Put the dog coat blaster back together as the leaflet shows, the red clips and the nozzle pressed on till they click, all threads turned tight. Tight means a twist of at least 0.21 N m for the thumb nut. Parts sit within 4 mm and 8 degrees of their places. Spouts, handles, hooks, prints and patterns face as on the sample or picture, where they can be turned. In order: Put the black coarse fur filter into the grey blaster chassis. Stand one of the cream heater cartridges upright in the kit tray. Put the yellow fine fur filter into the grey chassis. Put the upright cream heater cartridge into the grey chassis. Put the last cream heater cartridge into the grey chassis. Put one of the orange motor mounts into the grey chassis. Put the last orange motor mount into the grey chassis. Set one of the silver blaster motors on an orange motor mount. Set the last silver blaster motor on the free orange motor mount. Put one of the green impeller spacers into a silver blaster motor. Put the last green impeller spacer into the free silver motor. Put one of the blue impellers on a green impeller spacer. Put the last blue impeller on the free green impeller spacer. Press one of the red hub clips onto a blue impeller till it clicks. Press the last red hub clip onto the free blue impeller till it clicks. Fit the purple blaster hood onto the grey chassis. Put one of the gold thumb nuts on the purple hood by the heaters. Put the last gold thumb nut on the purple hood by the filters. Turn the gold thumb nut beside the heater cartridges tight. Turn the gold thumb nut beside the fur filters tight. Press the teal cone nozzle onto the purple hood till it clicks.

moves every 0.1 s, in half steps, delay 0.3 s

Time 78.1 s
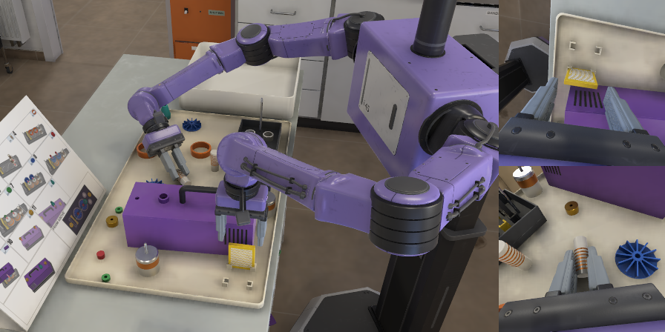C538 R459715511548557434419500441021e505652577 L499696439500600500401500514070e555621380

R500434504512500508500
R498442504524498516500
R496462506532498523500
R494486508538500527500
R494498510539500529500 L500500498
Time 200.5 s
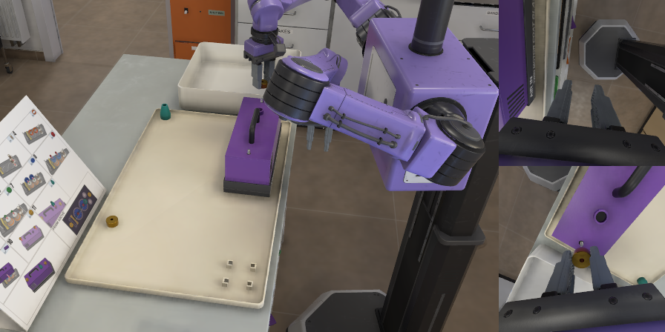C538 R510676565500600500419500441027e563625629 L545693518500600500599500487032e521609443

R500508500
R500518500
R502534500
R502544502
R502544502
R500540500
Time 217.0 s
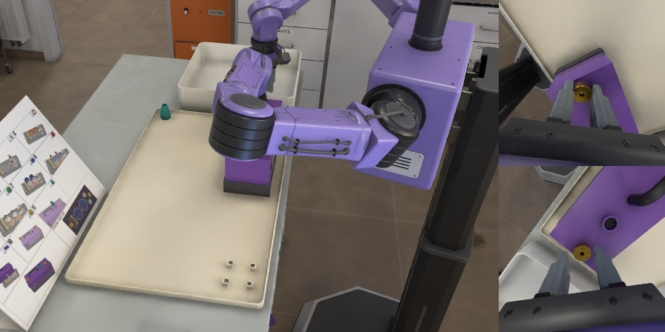C538 R510684565500600500430500429039e571609618 L502688504500600500436500577027e499615422

R500500500500406500500 L500502500500638500500
R500500500500404500500 L500502500500638500500
R500500500500410500500 L500502500500638500500
R500500500500434500500e500504502 L500502500500638500500
R500500500500466500461 L500502500500638500500
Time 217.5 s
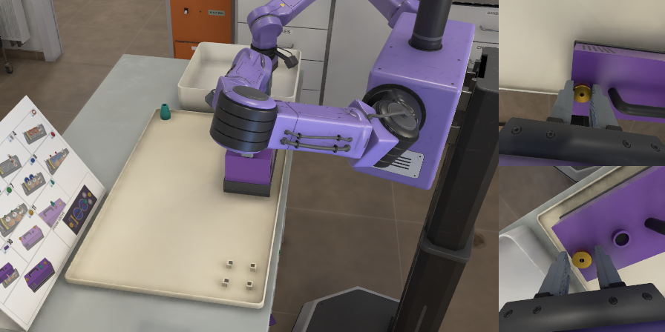C538 R510687565500600500471500404039e570609618 L502688504500600500539500592027e500611423

L500502500500638500500
L500502500500638500500
L500502500500638500500
L500502500500638500500
L500502500500640500500
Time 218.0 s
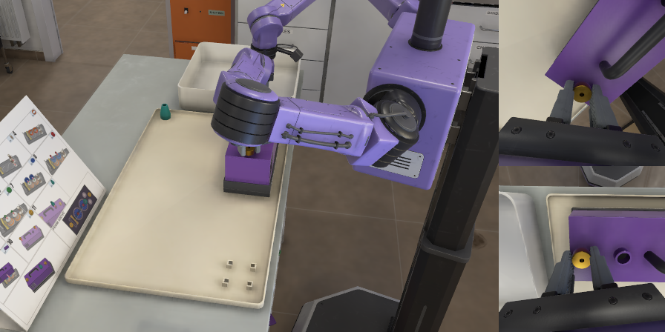C538 R510687565500600500507500400027e570610618 L502688504500600500598500518027e500608424

R500500500500508500500 L500500500500640500500
R500500500500546500500 L500500500500638500500
R500500500500590500500 L500500500500638500500
R500500500500624500500 L500500500500636500500
R500500500500638500500 L500500500500638500500
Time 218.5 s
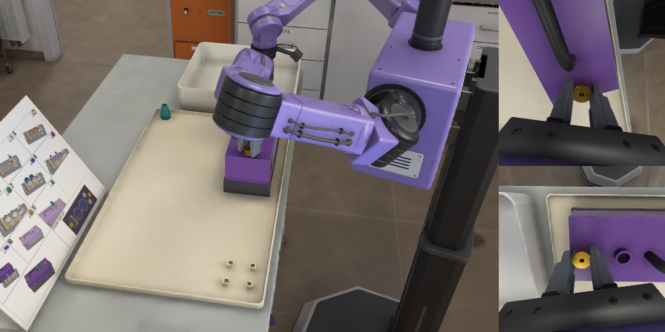C538 R510687565500600500504500400027e570610618 L502688504500600500568500426027e501606425

R500500500500640500500 L500500500500636500500
R500500500500642500500 L500500500500638500500
R500500500500642500500 L500500500500636500500
R500498500500642500500 L500500500500630500500
R500498500500642500500 L500500500500592500500
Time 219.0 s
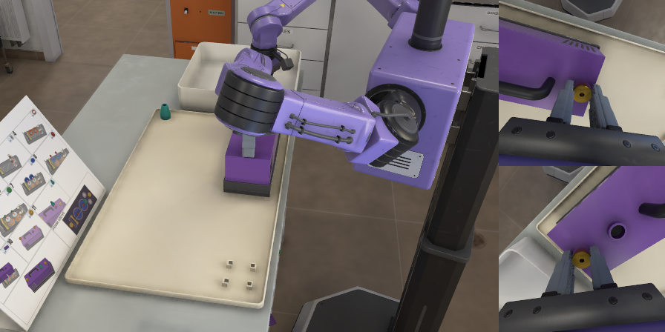C538 R510688565501600500425500434027e570612619 L502688504500600500475500403027e502604425

R500498500500640500500 L500500500500550500500
R500498500500640500500
R500498500500642500500
R500498500500642500500e500518506
R500498500500642500500
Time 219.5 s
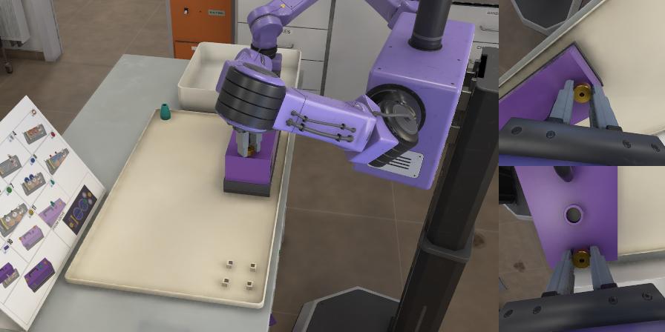C538 R510688565500600500405500530027e571614620 L502688504500600500418500442027e502603426

R500498500500642500500
R500498500500642500500
R500498500500642500500
R500498500500640500500
R500498500500640500500
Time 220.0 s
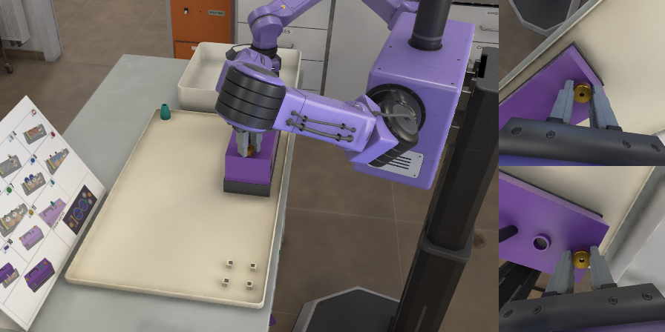C538 R510688565500600500477500597027e571617621 L502688504500600500418500443027e502603426

R500498500500642500500
R500498500500642500500
R500498500500642500500e498524504
R500498500500642500500 Le498506498
R500498500500642500500
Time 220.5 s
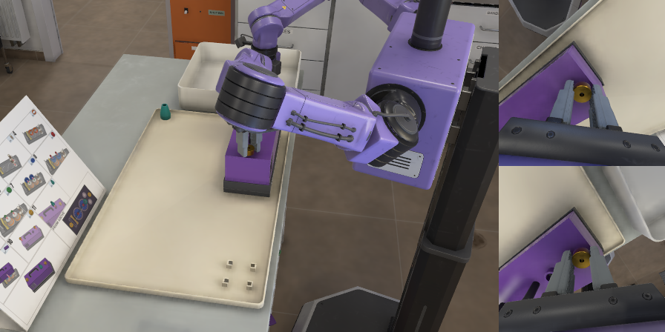C538 R510688565500600500571500570027e571620622 L502688504500600500418500443027e502603426

R500498500500642500500
R500498500500640500500
R500498500500642500500
R500498500500634500500
R500498500500596500500
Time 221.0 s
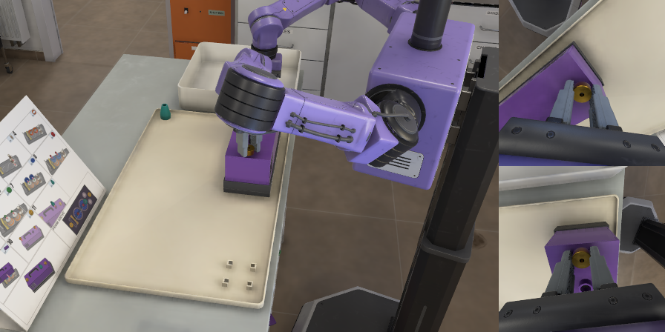C538 R510688565500600500597500475027e570625623 L502688504500600500418500443027e502604425

R500498500500550500500
R500498500500516500500
hold
hold
R500498500500500500510 L500500500500500500510
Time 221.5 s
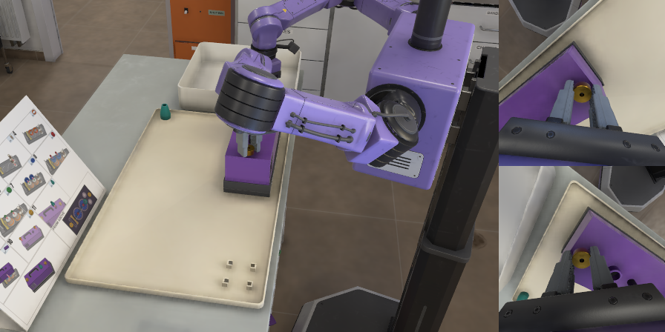C538 R510688565500600500556500417027e570628623 L502688504500600500418500443027e502604425

hold
hold
hold
R500500500500492500500 L500500500500492500500
R500500500500454500500 L500500500500454500500
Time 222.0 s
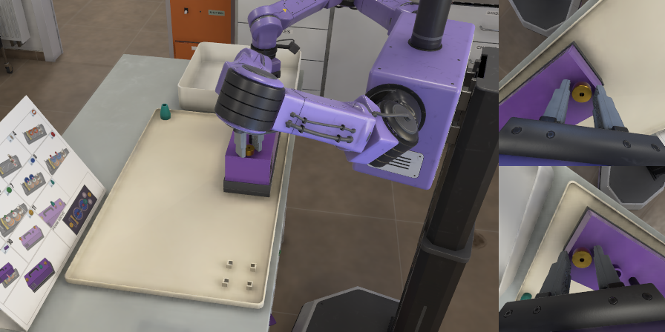C538 R510687565500600500555500417037e570628623 L502688504500600500418500443037e502604425

R500500500500410500500 L500500500500410500500
R500500500500376500500 L500500500500376500500
R500500500500364500500 L500500500500364500500
R500498500500360500500 L500500500500360500500
R500500500500360500500 L500500500500360500500
R500500500500360500500 L500500500500360500500
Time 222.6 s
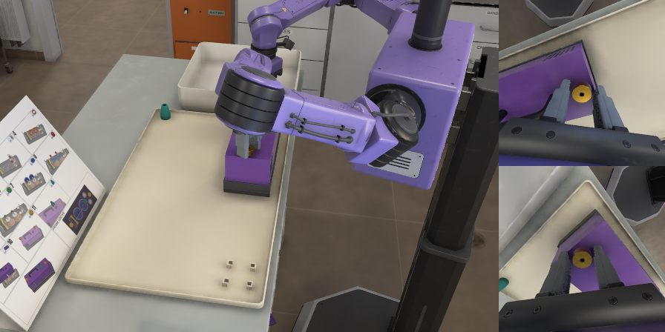C538 R510688565500600500589500454037e570625623 L502688504500600500456500410037e501605425

R500500500500360500500 L500500498500360500500
R500498500500360500500 L500500498500360500500
R500498500500360500500 L502500500500360500500
R502500500500360500500 L502500500500360500500
R500500500500360500500 L500500500500360500500
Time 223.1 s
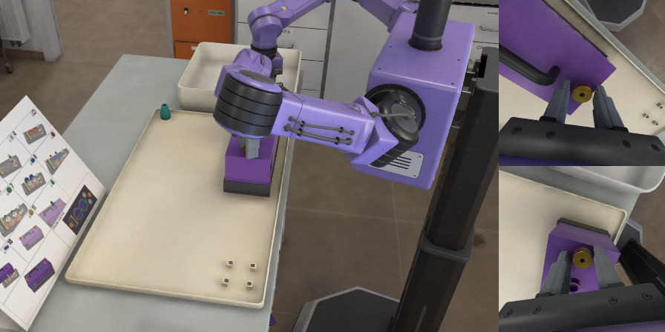C538 R510688565500600500586500551037e570620622 L502688504500600500553500415037e501606425

R500500500500360500500 L500500500500360500500e496516496
R500498500500360500500 L500498500500360500500
R500500500500360500500 L500500500500360500500
R500500500500360500500 L500500500500358500500
R500500500500360500500e500494498 L500500500500358500500
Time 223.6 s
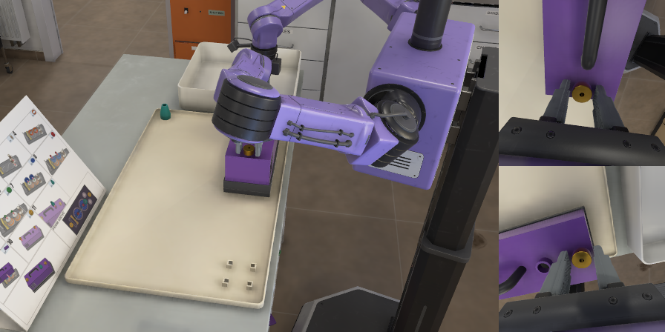C538 R510687565500600500502500600037e571617621 L502688504500600500600500501037e500609424

R500500500500360500500 L500500500500360500500
R500498500500360500500 L500500500500360500500
R500500500500360500500 L502500500500360500500
R502500500500360500500 L502500500500360500500
R502500500500360500500 L500500500500360500500
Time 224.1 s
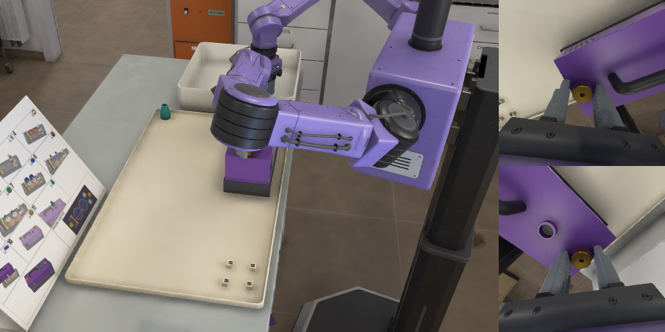C538 R510688565500600500416500554037e571614620 L502688504500600500551499586037e500612423

R502498500500360500500 L500500500500360500500
R500500500500358500500 L500500500500360500500
R500500500500358500500 L500500500500360500500
R500500500500360500500 L500498500500360498500
R500500500500360500500 L500500500500360498500e494524496
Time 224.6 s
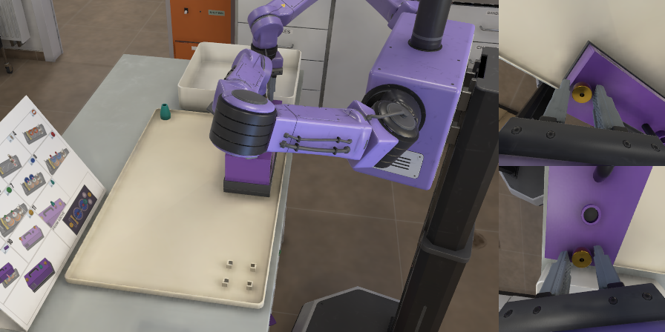C538 R510687565500600500410500456037e571612619 L502688504500600501454499589037e499614422

R500500500500368500500 L500500500500366500500
R500500500500404500500 L500500500500404500500
L500498500500448500500
hold
hold
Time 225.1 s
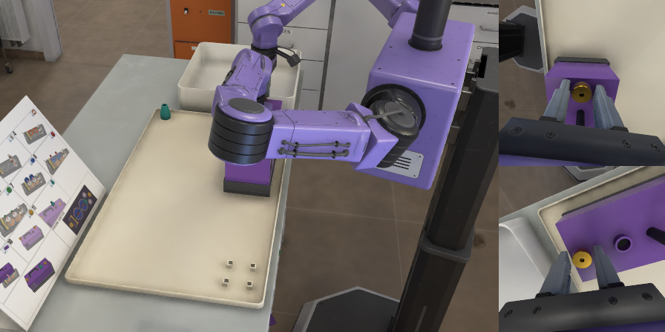C538 R510688565500600500489500401037e571609618 L502688504500600500400500509037e498618422

R500500500
R500500500502500500463 L500500500500502500463
hold
hold
hold
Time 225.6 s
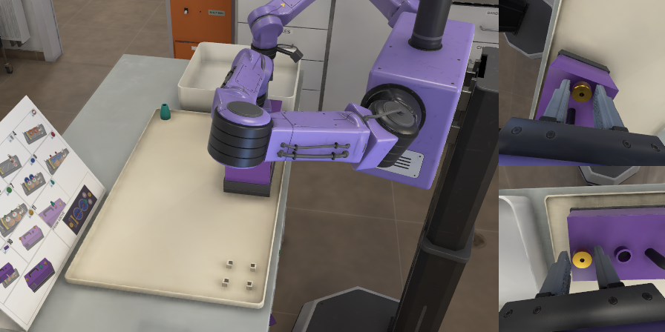C538 R510688565500600500502500400034e571609618 L502688504500600500400500495034e498618421

R500500500500508500500 L500500500500506500500
R500500500500546500500 L500500500500544500500
R500500500500590500500 L500500500500590500500
R500500500500624500500e500514506 L500500500500626500500
R500500500500638500500 L500500500500638500500
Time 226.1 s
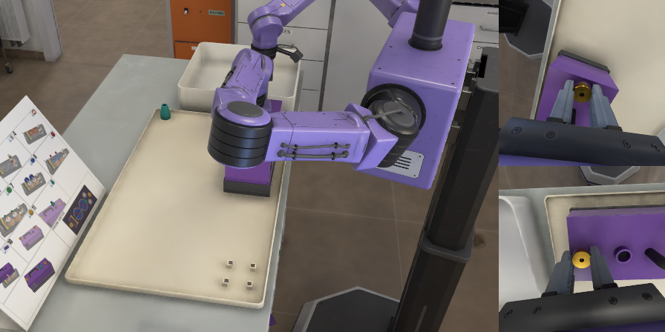C538 R510688565500600500500500400027e571609618 L502688504500600500400500497027e498618421

R500500500500642500500 L500500500500640500500
R500500500500642500500 L500500500500642500500
R500500500500642500500 L500500500500642500500
R500500500500640500500 L500500500500642500500
R500500500500642500500 L500500500500642500500
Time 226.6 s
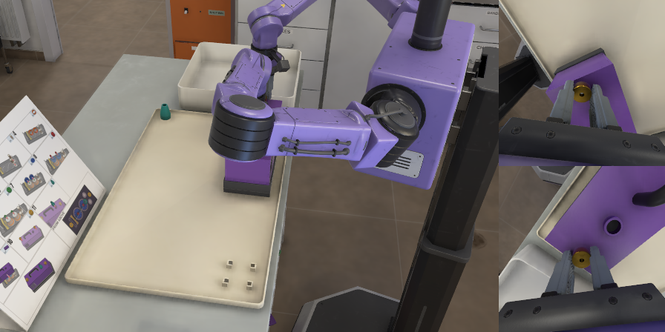C538 R510688565500600500416500446027e571612619 L502688504500600500443500582027e499615422

R500500500500642500500 L500500500500642500500
R500500500500642500500 L500500500500642500500
R500500500500640500500 L500500500500640500500
R500500500500640500500 L500500500500640500500
R500500500500642500500 L500500500500640500500
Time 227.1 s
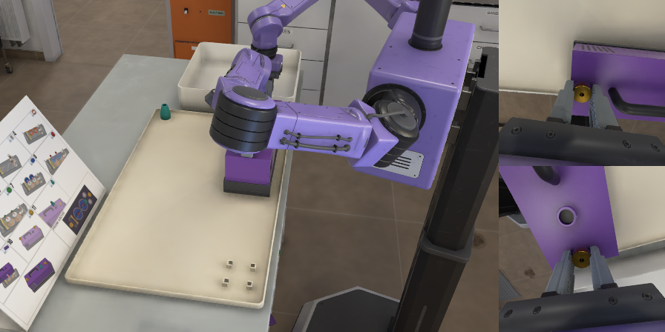C538 R510688565500600500410500544027e571614620 L502688504501600500541500591027e500611423

R498500500500642500500e502522508 L500500500500642500500
R498500500500642500500 L500500500500642500500
R498500500500642502500 L500500498500642500500
R498500500500642502500 L500500498500642500500
R498500500500642500500 L500500498500642500500
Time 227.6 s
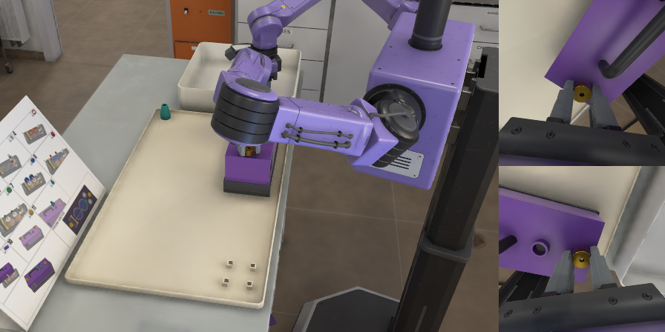C538 R510688565500600500491500600027e570617621 L502688504500600500599500512027e500609424

R498500500500642500500 L500500498500642500500
R500500502500642500500 L500500500500642500500
R500500502500640500500 L500498500500642500500
R500500502500640500500 L500498500500642500500
R500500502500642500500 L500498500500640500500
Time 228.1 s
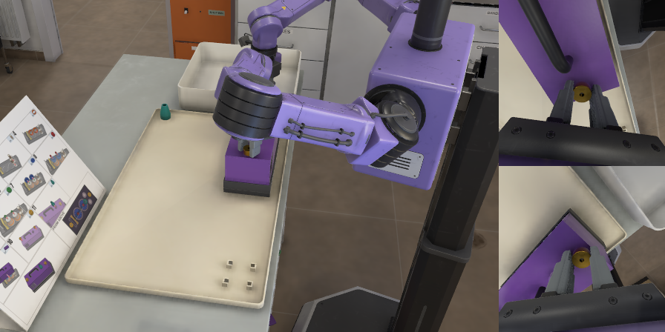C538 R510688565500600500581500559027e570621622 L502688504500600500561500421027e501606425

R500500502500642500500 L500498500500640500500
R500500502500642500500 L500498500500642500500
R500500502500642500500e500524504 L500498500500642500500
R500498502500634500500 L500498500500634500500
R500498502500596500500 L500498500500596500500
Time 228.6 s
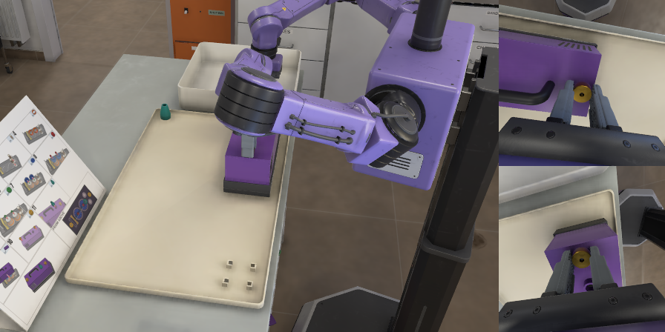C538 R510688565500600500592500462027e570624623 L502688504500600500464500407027e502605425

R500498500500552500500
hold
hold
hold
hold
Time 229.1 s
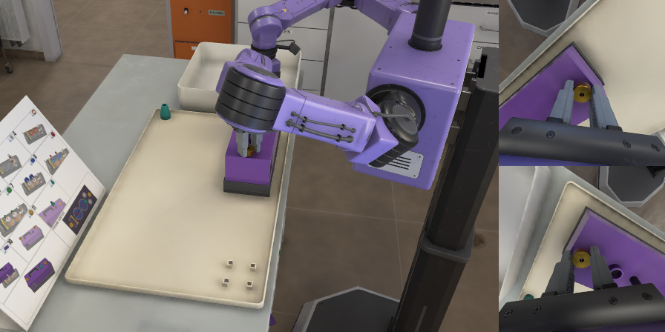C538 R510688565500600500552500414027e570628623 L502688504500600500416500446027e502604425

hold
hold
L500496500
R500496502
hold
hold
R500496502500500500510 L500496500500500500510
R500496502500500500509
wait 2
R500502498500492500500 L500500500500494500500
R500502498500454500500 L500500500500456500500
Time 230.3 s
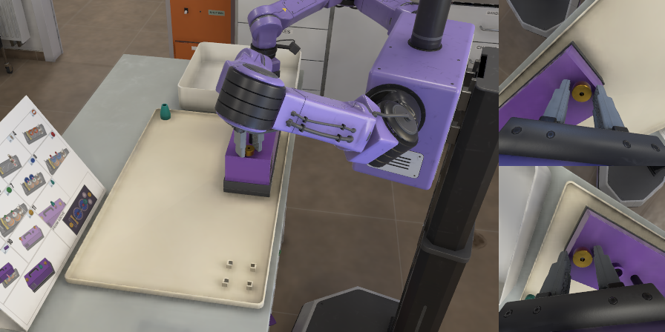C538 R510687565500600500552500414036e571627623 L502687504500600500416500446037e502603425

R500500500500410500500 L500500500500410500500
R502500500500374500500 L500500500500374500500
R500498500500362500500 L500500500500362500500
R500500500500358500500 L500500500500360500500
R500498500500358500500 L502500500500360500500e494514496
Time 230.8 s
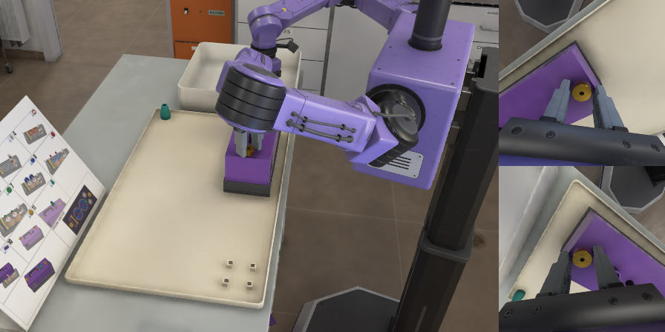C538 R510687565500600500575500434036e571625623 L502687504500600500436500423037e502604425

R500500500500358500500 L502500500500358500500
R500500500500360502500 L502500500500358500500
R500500500500360500500 L500500500500358500500
R500500500500360502500e502488498 L500500500502360500500
R500498500500358500500 L500500500500360500500
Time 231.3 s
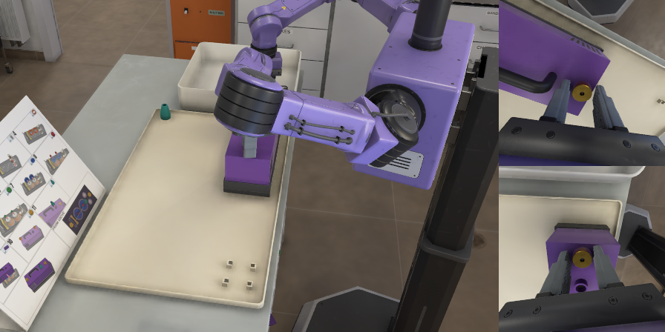C538 R510687565500600500595500530036e570621622 L502687504500600499532500405037e501606425

R500500500500358500500 L500500500500360500500
R500500500500358500500 L500500500500358500500
R502500500500358500500 L500500500500358500500
R500498500500358500500 L500500500500358500500
R502498500500358500500 L500500500500360500500
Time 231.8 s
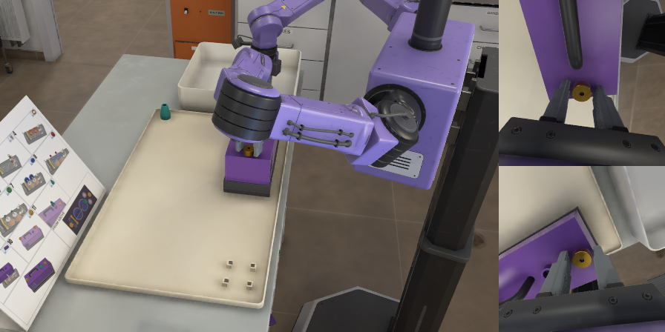C538 R510687565500600500524500597036e571618621 L502687504500600499598500478037e500608424

R500498500500360500500 L500500500500360500500
R500500500500360500500 L500500500500358500500
R500500500500360500500 L500500500500358500500
R500500500500358500500 L500498500500358500500
R500500500500358500500 L502500500500360500500
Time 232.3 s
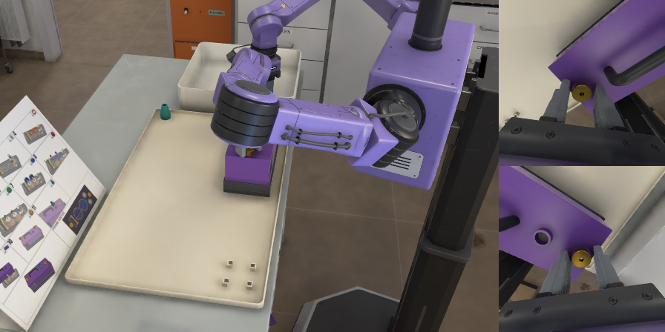C538 R510687565500600500429500571036e571614620 L502688504501600500569500572037e500610423

R500500500500358500500 L502500500500360500500
R500500500500358500500e500496498 L500500500500360500500
R500500500500358500500 L500500500500358500500
R500498500500358500500 L500500500498358500500
R500500500500358500500 L500500500498358500500
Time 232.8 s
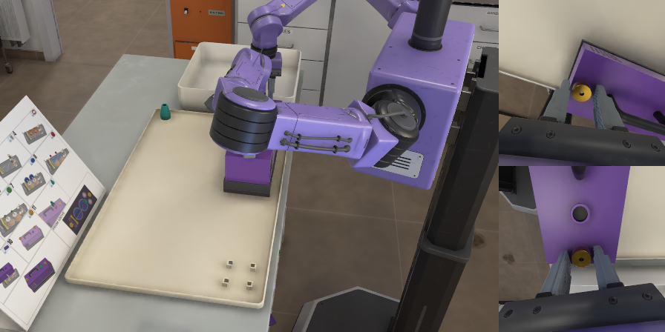C538 R510688565500600500403500476036e571611619 L502687504500600501474499597037e499613422

R500500500500358500500 L500498500500360500500e494522496
R502500500500366498500 L500500500500366500500
R500500500500406498500 L500500500500404500500
R500500498500450500500 L500502500500448500500
R500502500
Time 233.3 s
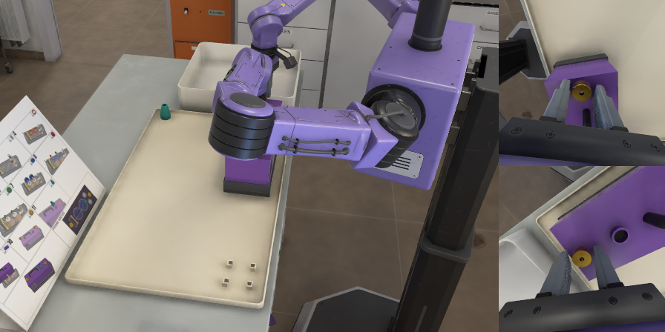C538 R510687565500600500461500408036e571610619 L502687504500600500407500537037e499615422

hold
hold
R500500500500500500464 L500500500500502500463
hold
L500500500500500500500
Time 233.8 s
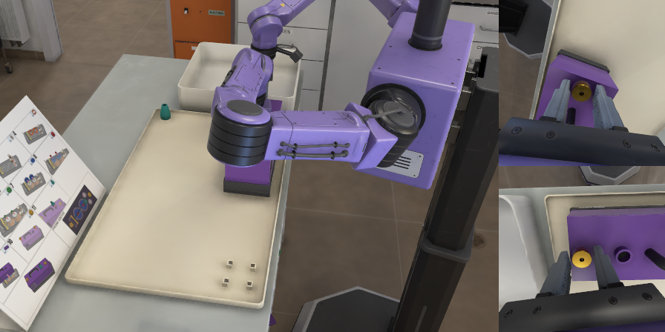C538 R510688565500600500503500400036e571609618 L502688504500600500400500496037e498618422

hold
R500500500500508500500 L500500500500508500500
R500500500500546500500 L500500500500546500500
R500500500500590500500 L500500500500590500500
R500500500500624500500 L500500500500624500500
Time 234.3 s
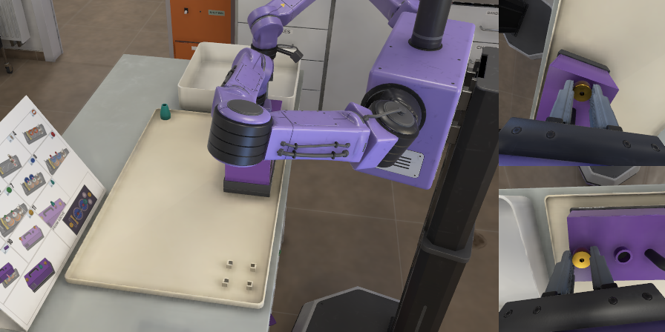C538 R510688565500600500502500400027e571609618 L502688504500600500400500497027e498618422

R500500500500638500500 L500500500500638500500
R500500500500640500500 L500500500500640500500
R500500500500642500500e500516506 L500500500500642500500
R500500500500642500500 L500500500500642500500
R500500500500642500500 L500500500500642500500
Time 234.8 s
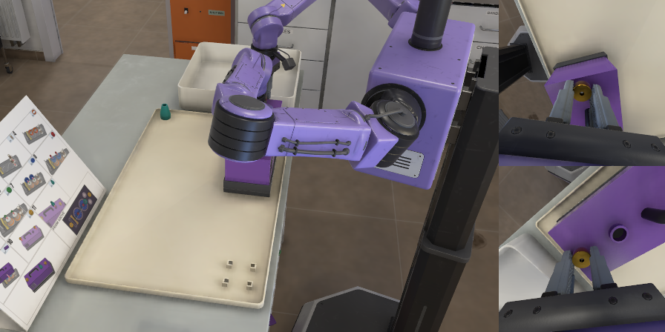C538 R510688565500600500429500429027e571611619 L502688504500600500428500570027e499615422

R500498500500642500500 L500500500500642500500
R500498500500642500500 L500500500500642500500
R500498500500642500500 L500500500500642500500
R500498500498642500500 L500500500500640500500
R500498500498640500500 L500500500500640500500
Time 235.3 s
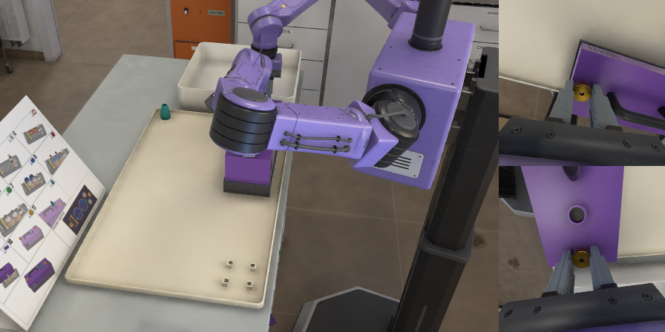C538 R510688565500600500403500524027e571614620 L502688504500600500523500597027e500612423

R500498500500640500500 L500500500500640500500
R500498500500640500500 L500500500500642500500
R500498500500642500500 L500500500500642500500
R500498500500642500500e500522506 L500500500500642500500
R500498500500642500500 L500500502500642500500
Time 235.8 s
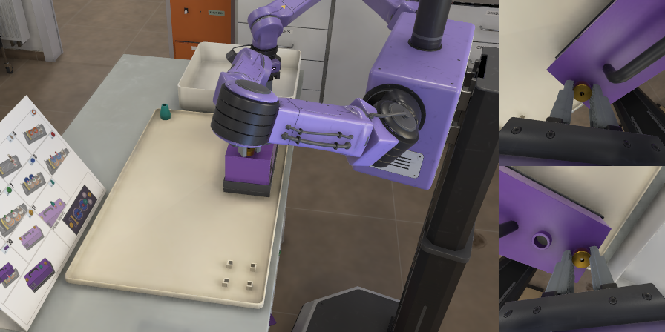C538 R510688565500600500470500595027e571616621 L502688504500600500595500531027e500609424

R500498500500642500500 L500500502500642500500
R500498500500642500500 L500500502500642500500
R500498500500642500500 L500500500500642500500
R500498500500642500500 L500500500500642500500
R500498500500642500500 L500500500500642500500
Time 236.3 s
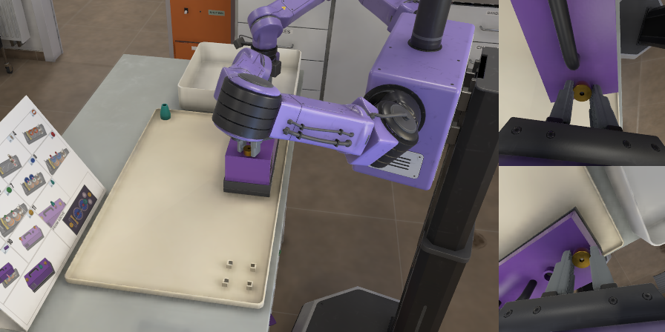C538 R510688565500600500566500575027e571620622 L502688504500600499576500435027e501607425

R500498500500642500500 L502500500500640500500
R500498500500642500500 L502500500500640500500
R500498500500640500500 L502500500500642500500
R500498500500640500500 L502498500500642500500
R500498500500634500500 L502498500500634500500
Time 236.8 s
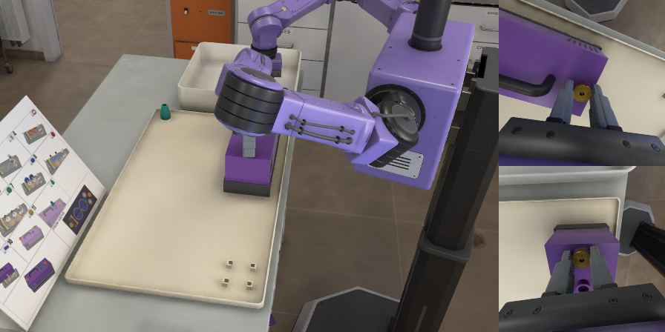C538 R510688565500600500598500481027e570624622 L502688504500600500483500401027e502605425

R500498500500596500500 L500498500500596500500
R500498500500552500500 L500498500500552500500
hold
hold
hold
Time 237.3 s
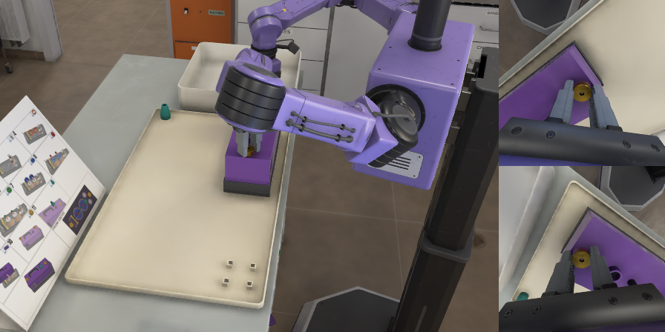C538 R510688565500600500553500415027e570627623 L502688504500600500416500446027e502603426

R500498500500500500510 L500498500500500500510
L500498500500500500509
hold
hold
R500500500500492500500 L500500500500492500500
R500500500500454500500 L500500498500454500500
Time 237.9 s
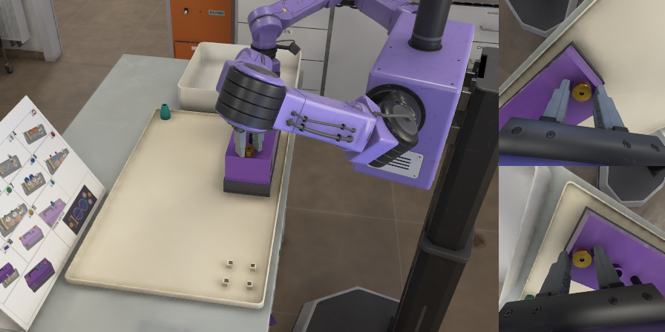C538 R510688565500600500552500415037e570627623 L502688504500600500415500447036e502603426

R500500500500410500500 L502500498500410500500
R500500500500374500500 L502500498500374500500
R500500500500362500500 L502500500500362500500
R500500500500358500500 L500500500500358500500
R500500500500358500500 L500500502500358500500
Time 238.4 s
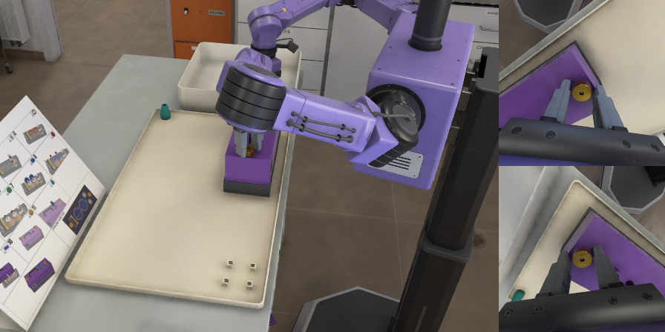C538 R510688565500600500569500427037e570626623 L502688504500600500428500430036e502604425

R500498500500358500500e500488498 L500500500500358500500
R502498500500360500500 L500500500500360500500e494516494
R500498500500360500500 L500500500502360500500
R500500500500360500500 L500500500502358500500
R500500500500358500500 L500500500500358500500
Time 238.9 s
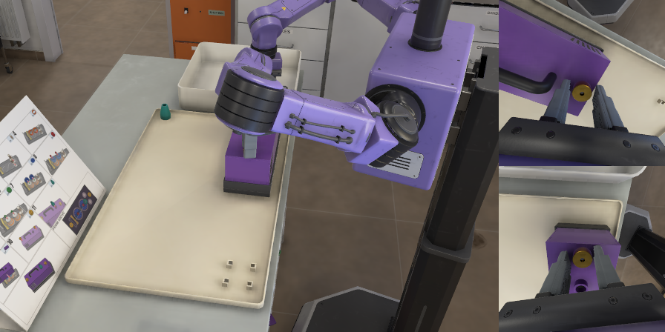C538 R510688565500600500595500530037e570622622 L502688504500600499532499405036e501605425

R500500500500358500500 L500500500500358500500
R500500500500358500500 L500500500500358500500
R500500500500358500500 L500500500500358500500
R500500500500358500500 L500500500500358500500
R500500500500358500500 L500500500500360500500
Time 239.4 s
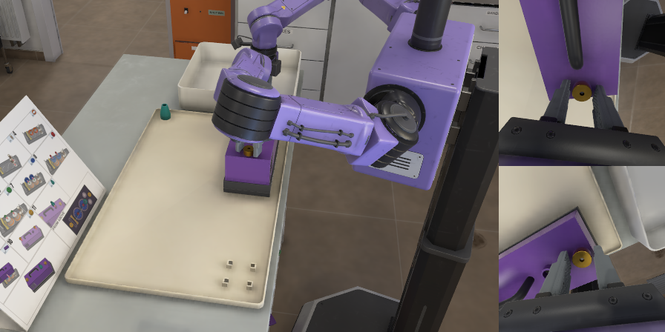C538 R510688565500600500524500597037e570618621 L502688504500600500598500478036e500608424

R500498500498360500500 L500500500500360500500
R502500500498360500500 L502500500500360500500
R502498500500360500500 L502500500500358500500
R500500500500358500500 L500498500500358500500
R500500500500358500500 L500498500500358500500
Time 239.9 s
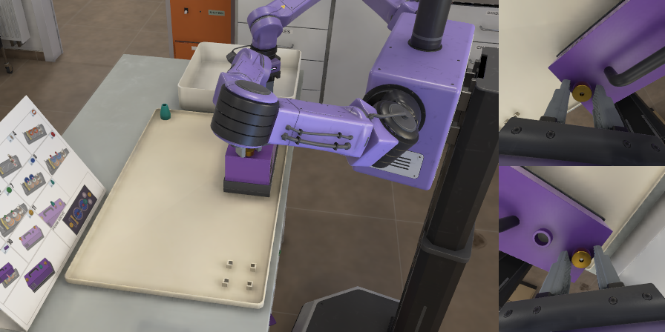C538 R510688565500600500429500570037e571614620 L502688504501600500569500572036e500610423

R500500500500358500500 L500500500500358500500
R500500500500358500500 L500500500500358500500
R500500500500358500500 L500500500500358500500
R500498500500358500500 L500500500500358500500
R500500500500358500500 L500500500500360500500
